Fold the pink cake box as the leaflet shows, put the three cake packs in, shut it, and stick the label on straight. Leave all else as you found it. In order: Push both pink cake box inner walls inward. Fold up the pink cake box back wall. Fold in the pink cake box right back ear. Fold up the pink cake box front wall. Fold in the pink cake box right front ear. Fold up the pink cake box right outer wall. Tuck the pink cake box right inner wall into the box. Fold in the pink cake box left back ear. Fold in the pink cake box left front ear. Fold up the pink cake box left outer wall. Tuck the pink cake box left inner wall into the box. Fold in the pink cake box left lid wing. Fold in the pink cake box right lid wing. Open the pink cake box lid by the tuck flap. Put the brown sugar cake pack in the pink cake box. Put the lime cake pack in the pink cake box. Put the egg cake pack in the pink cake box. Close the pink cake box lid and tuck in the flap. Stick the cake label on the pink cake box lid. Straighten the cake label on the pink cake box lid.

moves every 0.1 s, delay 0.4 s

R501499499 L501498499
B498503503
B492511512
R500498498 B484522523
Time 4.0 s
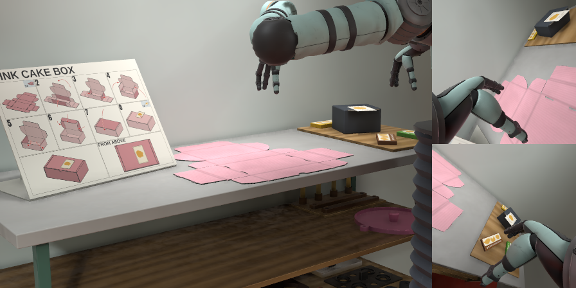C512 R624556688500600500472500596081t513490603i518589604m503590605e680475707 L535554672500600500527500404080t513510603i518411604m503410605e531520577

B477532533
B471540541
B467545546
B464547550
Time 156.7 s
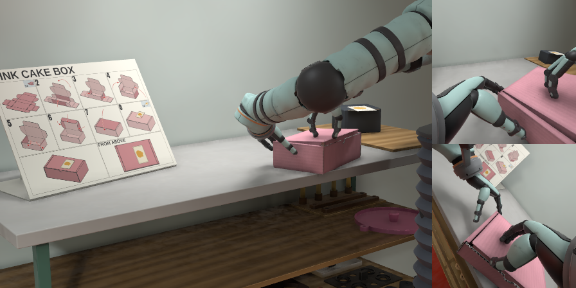C512 R567581651499600491420504560036t513517604i518563605m504568604e630537702 L541588651564568534547500412077t513507604i518419607m503415605e549540549

hold
R501501501 L499498502
R497501506500501500500 L494497507500501500500
R493500511500503500500 L488495512500502500500
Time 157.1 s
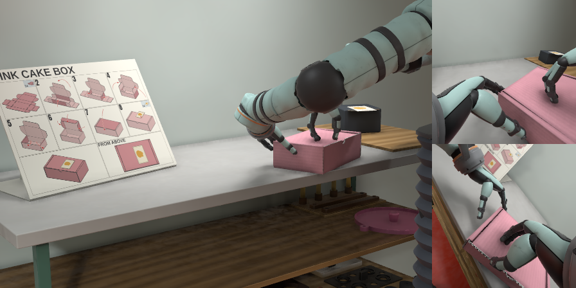C512 R567582650507598484421516559040t513514605i517565605m504567605e631537702 L541588651564568534547500412078t513507604i518418606m503415605e549540549

R490500514500503500500i501502500m500504502 L485495513500502500500
R490500514500503500500m500505502 L485495514500502500500
R490500514500503500500i501504500m500506502 L486495514500502501500
R490501514500503500500i500504500m500508502 L486496513500502501500
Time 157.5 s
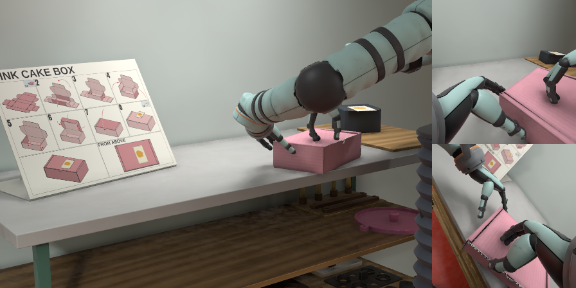C512 R567582651507598484421516560042t513511605i517566605m503565604e631537702 L540588652565568534546500411078t513507604i518418606m503415605e548540551

R490501514500503500500i500504500 L485496513500502500500
R491500514501503501500t500504499i500498500m500501501 L485495513500502500500
R494494514502502503500t500505499 L487491510500502501500
R500486513504501505500t500513498i499492499m500496499 L489486505
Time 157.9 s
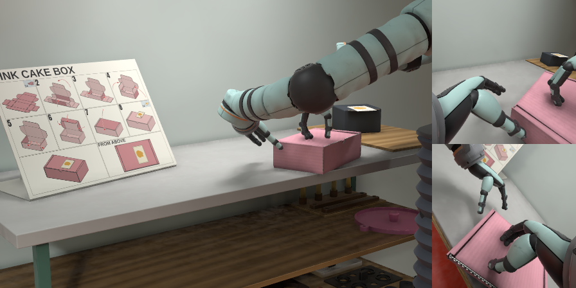C512 R562582657507598483424516563041t513511605i518566605m503564605e630536702 L533586658566568532543501410078t513507604i518418606m503415605e546542560

R507476511507500508500t501522496i499486498m500491498 L493482500
R510472508508499509500t502525493i499483496m500489497 L497481496
R508482504t500494501i500503501m500502501 L500487496
R503494501501500501500t499485503
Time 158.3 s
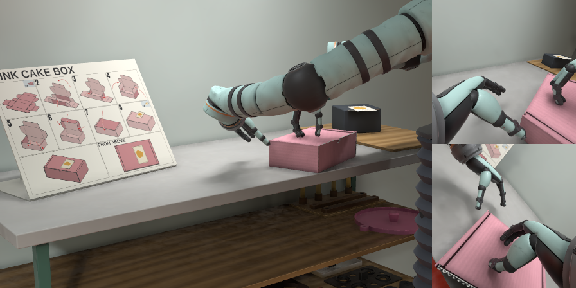C512 R558581662505599484427515566040t513513605i518566605m503564605e630535703 L527585663567568530540501408078t513507604i518418606m503415605e545542569

hold
hold
R502498500
L502497500
